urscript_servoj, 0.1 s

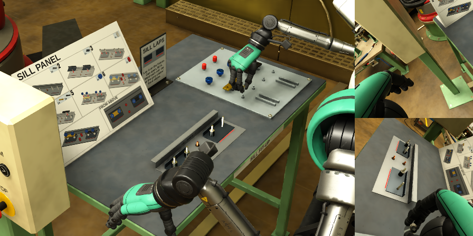R joints 21 54 -9 99 84 -79 -50, 465 -307 78, 0 0 -100, 46 89 0, 7, tips 15 34 124, 24 55 125, 6 57 125, -10 43 56, -22 42 51. L joints -4 45 51 123 63 -102 -4, 352 481 229, 0 0 -100, -100 0 0, 96, tips 15 12 123, 21 -106 124, 4 -106 125, -13 -107 122, -28 -104 102. Torso joints 284. Base. Camera -46 1108 1029, 38 -72 -59, -88 -47 1
servoj([0.3609, 0.9359, -0.1621, 1.7196, 1.4701, -1.3777, -0.8654]) # right
rq_move(236) # right
set_thumb([0.015, 0.034, 0.124]) # right
set_index([0.024, 0.055, 0.125]) # right
set_middle([0.006, 0.057, 0.125]) # right
set_ring([-0.010, 0.043, 0.056]) # right
set_little([-0.022, 0.042, 0.051]) # right
servoj([-0.0682, 0.7940, 0.8867, 2.1391, 1.0964, -1.7788, -0.0751]) # left
rq_move(0) # left
set_thumb([0.015, 0.012, 0.123]) # left
set_index([0.021, -0.106, 0.124]) # left
set_middle([0.004, -0.106, 0.125]) # left
set_ring([-0.013, -0.107, 0.122]) # left
set_little([-0.028, -0.104, 0.102]) # left
set_torso([0.284])
set_base([0.000, 0.000, 0.0000])

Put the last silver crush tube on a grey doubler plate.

servoj([0.4846, 0.8390, -0.2996, 1.7337, 1.4235, -1.4270, -0.8696]) # right
rq_move(255) # right
set_thumb([0.015, 0.039, 0.123]) # right
set_index([0.023, 0.052, 0.124]) # right
set_middle([0.005, 0.054, 0.124]) # right
set_ring([-0.010, 0.042, 0.056]) # right
set_little([-0.021, 0.042, 0.051]) # right
servoj([-0.0680, 0.7935, 0.8871, 2.1382, 1.0970, -1.7786, -0.0757]) # left
set_base([0.000, 0.000, 0.0001])
